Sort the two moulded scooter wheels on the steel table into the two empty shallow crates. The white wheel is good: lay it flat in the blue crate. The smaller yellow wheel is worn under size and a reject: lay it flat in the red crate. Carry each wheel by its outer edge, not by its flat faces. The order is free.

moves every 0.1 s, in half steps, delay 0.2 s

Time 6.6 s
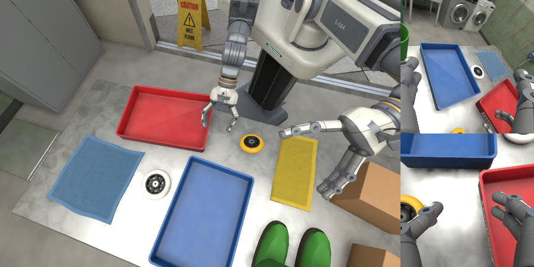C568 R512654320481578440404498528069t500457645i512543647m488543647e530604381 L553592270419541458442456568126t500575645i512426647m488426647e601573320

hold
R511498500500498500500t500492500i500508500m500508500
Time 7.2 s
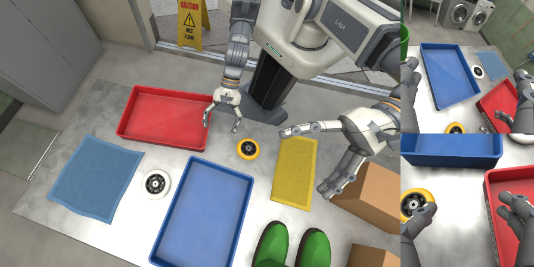C568 R518655319483578440403498525100t500441646i512558647m488558647e533604381 L553592270419541458442456568126t500575645i512426647m488426647e601573320

R591498485500480500500
R588508482500480500500
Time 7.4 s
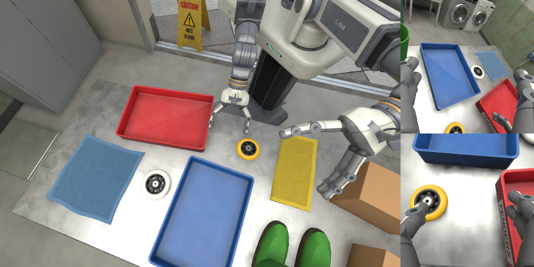C568 R527654318486578439402497518114t500434646i512565647m488565647e539604380 L553592270419541458442456568126t500575645i512426647m488426647e601573320

R575516481499482498500
R549520483499486498500
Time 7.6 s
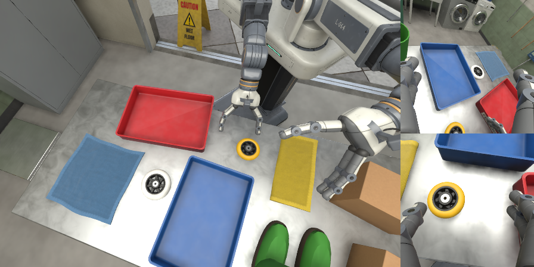C568 R537655316491578438401497511115t500433646i512565647m488565647e544605379 L553592270419541458442456568126t500575645i512426647m488426647e601573320

R524518490
R509510496498496501500
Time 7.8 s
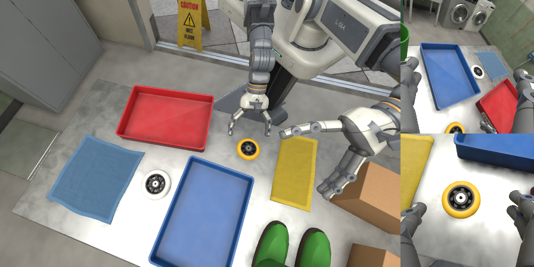C568 R542657314494578438400498507115t500433646i512565647m488565647e546606378 L553592270419541458442456568126t500575645i512426647m488426647e601573320

hold
hold
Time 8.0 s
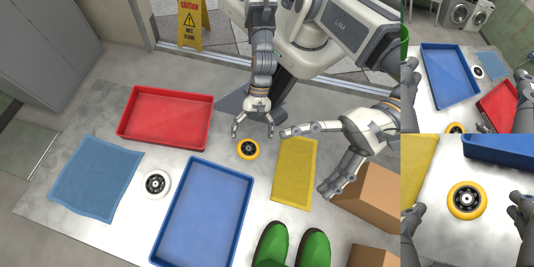C568 R544659313495578437400498505115t500433646i512565647m488565647e548607376 L553592270419541458442456568126t500575645i512426647m488426647e601573320

hold
R498512496t500503500i500499500
R498530490t500508501i500495501m500496501
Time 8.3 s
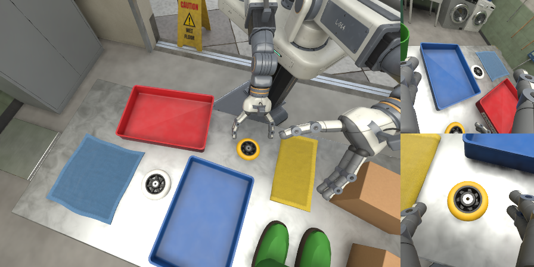C568 R544659313495577437400497504115t500433646i512565647m488565647e548608376 L553592270419541458442456568126t500575645i512426647m488426647e601573320

R498544486t500502500i500499500m500499500
R499550483t500507501i500495501m500495501
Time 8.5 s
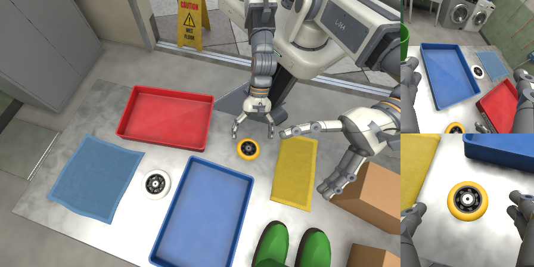C568 R544661312495577437400497504113t500435646i512565647m488565647e548611375 L553592270419541458442456568126t500575645i512426647m488426647e601573320

R499548483t500499499i500500499m500499499
R498544486502500499500t500502500i500498500m500498500
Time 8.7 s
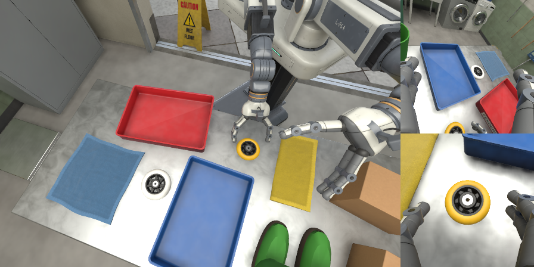C568 R544667310495577437400497504108t500438646i512563647m488563648e548615373 L553592270419541458442456568126t500575645i512426647m488426647e601573320

R498532490t500509501i500493501m500493501
R499520494t500502499i500497499m500498499
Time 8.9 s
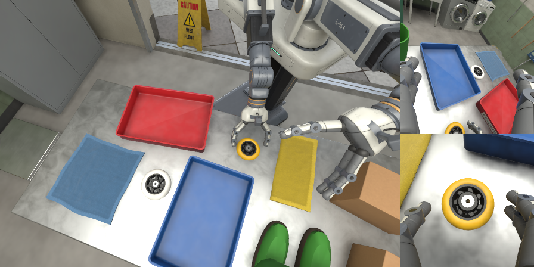C568 R544672308495578437400497504105t500439646i512561647m488561647e548619371 L553592270419541458442456568126t500575645i512426647m488426647e601573320

R499510498t500507499i500491499m500491499
R500506500t500506499i500491499m500492499
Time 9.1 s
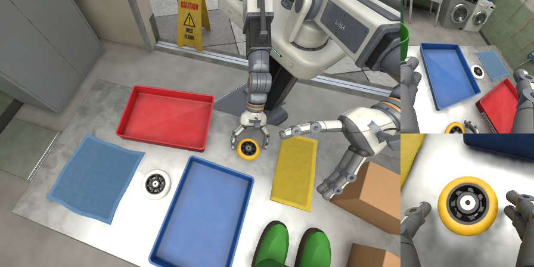C568 R544675307495578438400498504097t500444647i512558648m488558648e547621369 L553592270419541458442456568126t500575645i512426647m488426647e601573320

Rt500507500i500489500m500489500
Rt500495500i500499500m500495500
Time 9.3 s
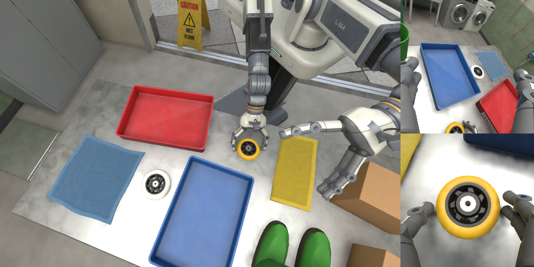C568 R544676307495578438400498504092t500446646i512554647m488556647e547622369 L553592270419541458442456568126t500575645i512426647m488426647e601573320

Rt500501501i500495501m500496501
Rt500510501i500490501m500493501
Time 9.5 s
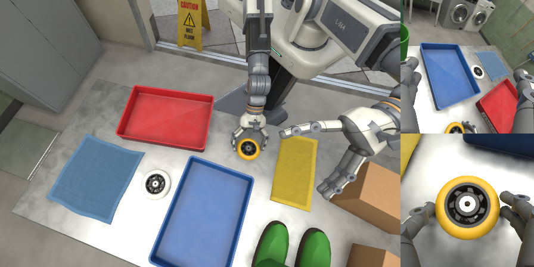C568 R544676307495578437400497504088t500447645i512552646m488553646e547622369 L553592270419541458442456568126t500575645i512426647m488426647e601573320

Rt500516500i500486500m500487501
R501500502499500498500
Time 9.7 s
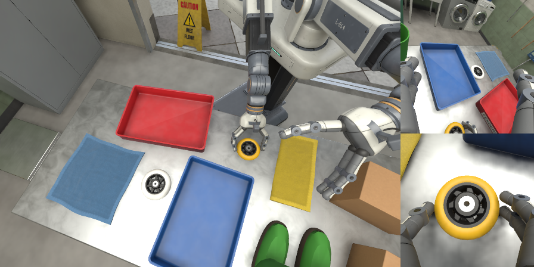C568 R544676307495578437400497504089t500445646i512551647m488553646e547622369 L553592270419541458442456568126t500575645i512426647m488426647e601573320

Rt500516499i500483499m500485500
Ri500482499m500485500
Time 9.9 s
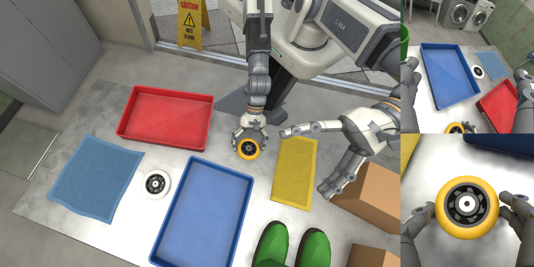C568 R544676307495578437400497504086t500448646i512551647m488551647e548622369 L553592270419541458442456568126t500575645i512426647m488426647e601573320

R499490503499502498500t500516499
R495474504499504498500
R482448510499508498500
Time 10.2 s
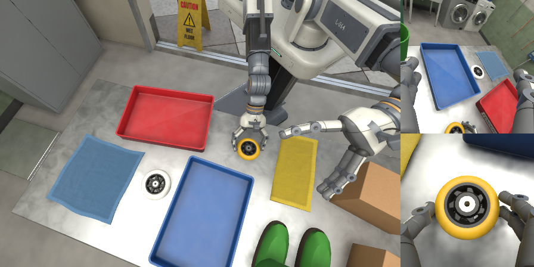C568 R543676307495578437400497505085t500448646i512550647m488550647e548622369 L553592270419541458442456568126t500575645i512426647m488426647e601573320

R468430516499512498500
R446428527500516500500
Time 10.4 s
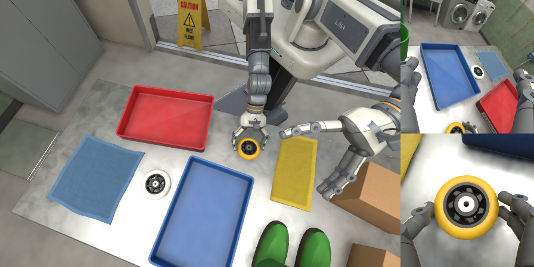C568 R543673307494578437400497506085t500447646i512550647m488549647e547618370 L553592270419541458442456568126t500575645i512426647m488426647e601573320

R428434535500518500500
R417448540500518500500
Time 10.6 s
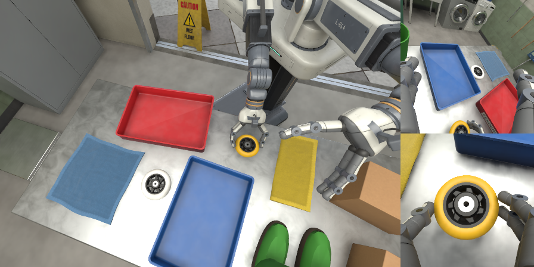C568 R539665309491578438401498511085t500447645i512550647m488549647e544612373 L553592270419541458442456568126t500575645i512426647m488426647e601573320

R411462542500518500500
R407474546500516500500
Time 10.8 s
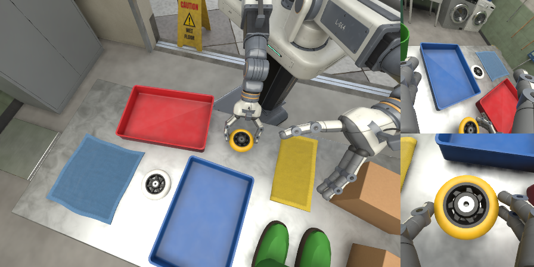C568 R530659313487578438402498518085t500447645i512550647m488549647e539607376 L553592270419541458442456568126t500575645i512426647m488426647e601573320

R405482547500516500500
R404490545501518502500
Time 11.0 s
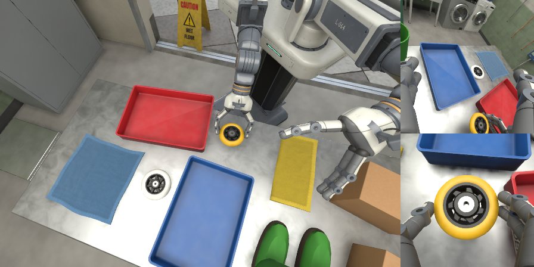C568 R520656317483578439403498524085t500447645i512549647m488549647e533605380 L553592270419541458442456568126t500575645i512426647m488426647e601573320

R406496545501518502500
R406502545500518500500
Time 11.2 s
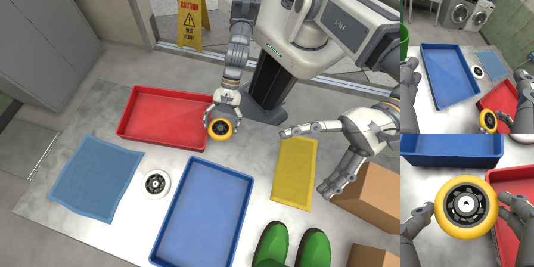C568 R510655322480578441405498530085t500447645i512549647m488549647e527604383 L553592270419541458442456568126t500575645i512426647m488426647e601573320

R405506547500518500500
R405512547499518503500
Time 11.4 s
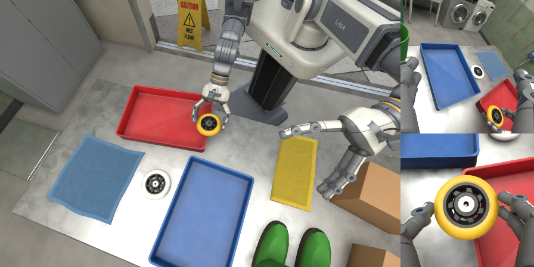C568 R500655326476578442407498536085t500447645i512549647m488549647e521604386 L553592270419541458442456568126t500575645i512426647m488426647e601573320

R408516544499516503500
R415520541500516500500
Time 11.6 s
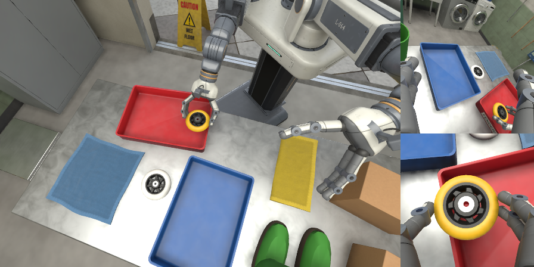C568 R489656331472578444409498542085t500447645i512549647m488549647e515605389 L553592270419541458442456568126t500575645i512426647m488426647e601573320

R426522536500516500500
R446520527500512500500
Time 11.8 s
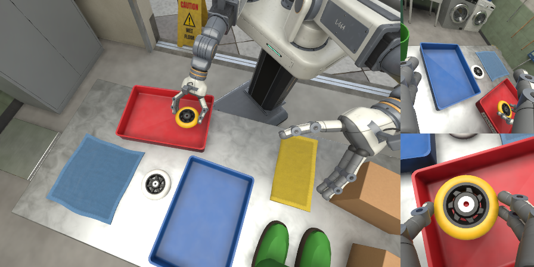C568 R479658336469578445412498547085t500447645i512549647m488549647e509607392 L553592270419541458442456568126t500575645i512426647m488426647e601573320

R468514516
R486506508501502502500
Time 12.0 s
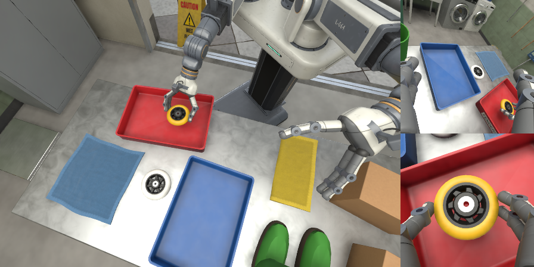C568 R472661339466578447415498552085t500447645i512549647m488549647e505609393 L553592270419541458442456568126t500575645i512426647m488426647e601573320

R497500503501502502500
R501496502t500518500m500488500
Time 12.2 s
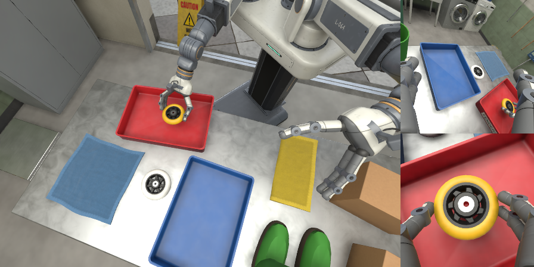C568 R469662340466578447415498553085t500447645i512549647m488549647e503610393 L553592270419541458442456568126t500575645i512426647m488426647e601573320

hold
hold
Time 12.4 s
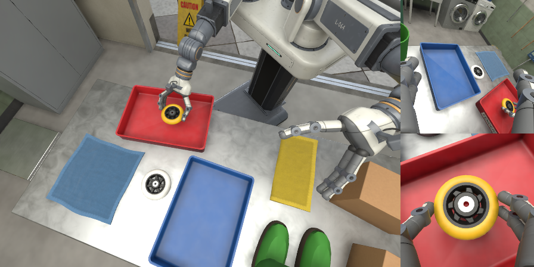C568 R469662340465578448416498554085t500447645i512549647m488549647e504610393 L553592270419541458442456568126t500575645i512426647m488426647e601573320

hold
hold
R503496501
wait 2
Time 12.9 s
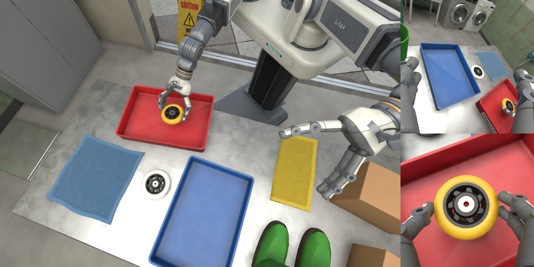C568 R469662340465578448416498554085t500447646i512549647m488549647e504610393 L553592270419541458442456568126t500575645i512426647m488426647e601573320

R501498502
hold
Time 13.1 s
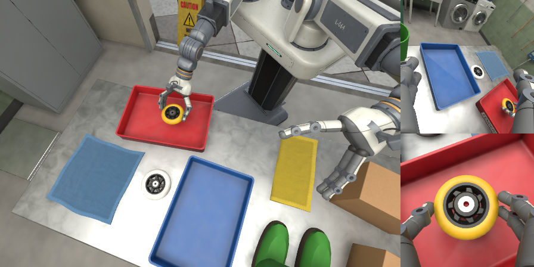C568 R469662340465578448416498554085t500447646i512549647m488549647e504610393 L553592270419541458442456568126t500575645i512426647m488426647e601573320

R501504502
R501514502
R501526502
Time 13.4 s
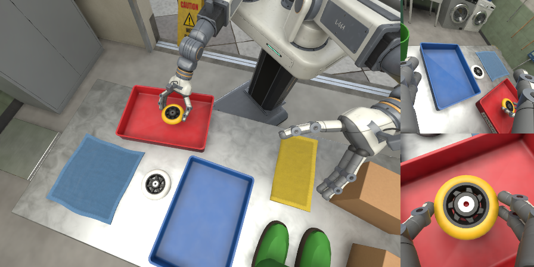C568 R469663340465578448416498554085t500447646i512549647m488549647e504610393 L553592270419541458442456568126t500575645i512426647m488426647e601573320

R501536502
R499538503
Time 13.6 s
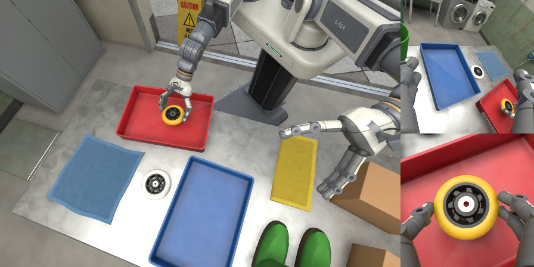C568 R469665340465578448416498554085t500447646i512549647m488549647e504613393 L553592270419541458442456568126t500575645i512426647m488426647e601573320

R499536503
R501528502
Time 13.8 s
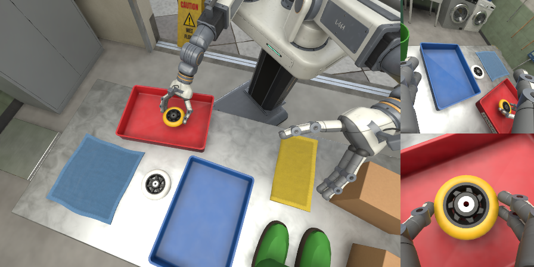C568 R469670340465578448416498554085t500447646i512549647m488549647e504616393 L553592270419541458442456568126t500575645i512426647m488426647e601573320

R501518502
R501510502t500509500i500492500m500494500
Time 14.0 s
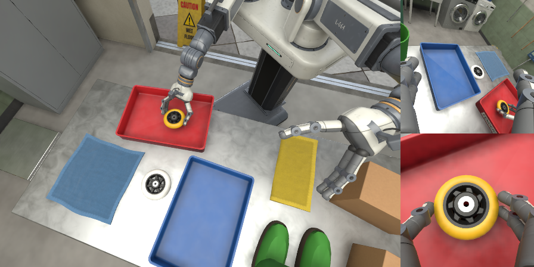C568 R469674340465578448416498554085t500447646i512549647m488549647e504619393 L553592270419541458442456568126t500575645i512426647m488426647e601573320

R501506502t500501500i500500501m500500501
Rt500499500i500502500m500502500
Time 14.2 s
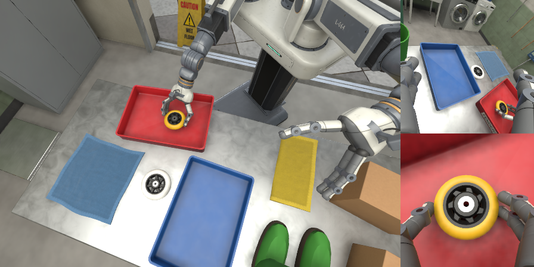C568 R469675340465578448416498554086t500447645i512550647m488549647e504620393 L553592270419541458442456568126t500575645i512426647m488426647e601573320

Rt500498500i500503500m500503500
Rt500497500i500503500m500504500
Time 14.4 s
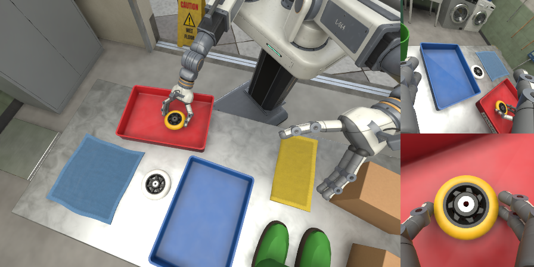C568 R469675340464578448416497554088t500445645i512551647m488550647e504621393 L553592270419541458442456568126t500575645i512426647m488426647e601573320

R499500503t500493500i500507500m500509500
Rt500485500i500515500m500520499
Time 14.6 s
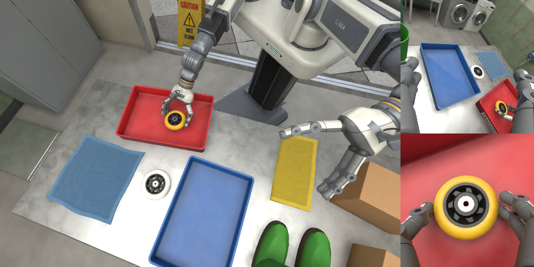C568 R469675340464578448416497554091t500444645i512553647m488551647e504621393 L553592270419541458442456568126t500575645i512426647m488426647e601573320

R499498503t500482500i500515501m500523499 L496498502
R501490502i500512500m500519498 L490504502499502498500
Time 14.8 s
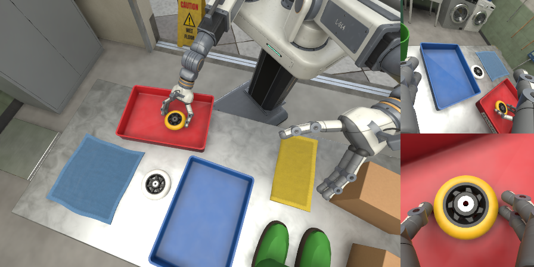C568 R469675340464578448416497554106t500437646i512560647m488560647e504621393 L553592270419541458442456568126t500575645i512426647m488426647e601573320

R501474502t500495500i500508499m500508499 L477514503498506494500
R502454504m500499500 L455528502494510492500
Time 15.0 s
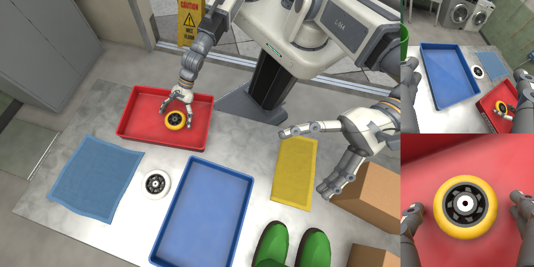C568 R469675340465578448416498554126t500425646i512570648m488576646e504620393 L552593270419542458442457569126t500575645i512426647m488426647e600573320

R504438509 L436540503493514490500
R508426514m500497501 L424550504494518485500
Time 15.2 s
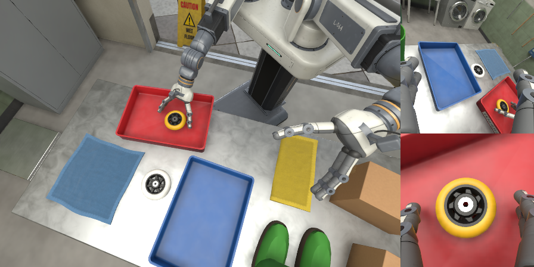C568 R469671341465578448416498554126t500424646i512573647m488577646e504617393 L547596270419543460443460572126t500575645i512426647m488426647e597575318

R510422519 L416552503493520483500
R513424520 L414554502493520483500
